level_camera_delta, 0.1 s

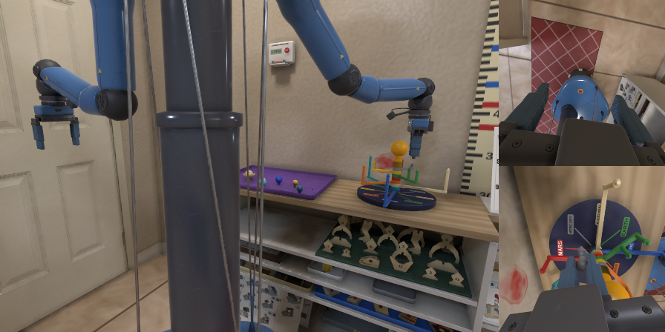R 597 167 984, 0 100 0, -38 0 -92, 16. L -625 113 896, -3 100 2, 52 0 85, 94. Base. Camera 339, 0 21 98, 100 1 0

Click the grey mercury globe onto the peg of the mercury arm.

R500503500500499500484 L500500500500500500500 B500500500
